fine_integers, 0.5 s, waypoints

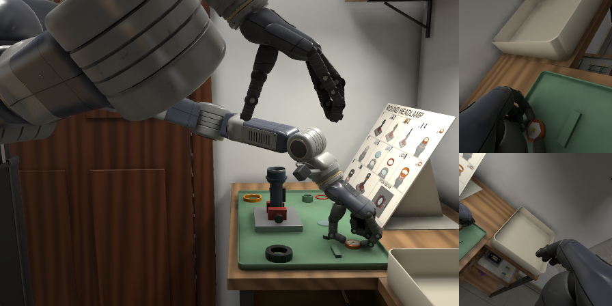R 433 -131 316, 0 0 -100, 100 0 0, 96, tips 15 -12 123, 21 106 124, 4 106 125, -13 107 122, -28 104 102. L 604 123 6, 0 0 -100, -87 50 0, 16, tips 17 -24 107, 17 -68 108, 6 -44 68, -10 -40 61, -21 -39 55. Base. Camera 357 -712 372, -1 98 -19, 100 1 -2
43300,-13057,31606,-22209,-22204,34,9600,1494,-1205,12306,2111,10566,12424,395,10633,12532,-1255,10669,12162,-2815,10436,10223,60439,12289,593,15706,-27195,-33,1627,1722,-2442,10668,1726,-6765,10836,642,-4374,6827,-975,-3989,6076,-2119,-3948,5509,0,0,0

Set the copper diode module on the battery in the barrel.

43327,-13063,31594,-22216,-22211,24,9600,1492,-1201,12307,2112,10562,12425,393,10631,12533,-1256,10666,12164,-2816,10434,10224,58340,14440,5681,18012,-25695,-55,134,1686,-2822,10481,1819,-6168,10620,644,-4477,6465,-975,-4089,5876,-2119,-4048,5309,-2,2,0
